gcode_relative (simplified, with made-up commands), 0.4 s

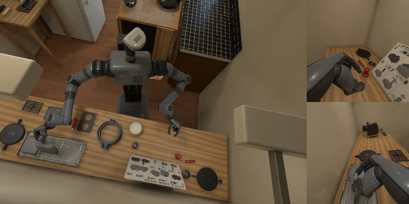R 508 -655 209, 71 -23 -66, -40 -91 -12, 8, tips 17 27 123, 25 58 124, 6 45 64, -14 43 57. L 529 304 202, 67 -26 -70, -36 -93 1, 15, tips 17 -25 124, 25 -68 125, 6 -44 75, -13 -40 67. Base. Camera 696 11 1336, -36 13 -92, 8 99 11

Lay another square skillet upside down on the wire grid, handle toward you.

T1 G91 G1 X-49.8 Y13.0 Z-27.9 A0.6 B2.6 C0.0 S0.0
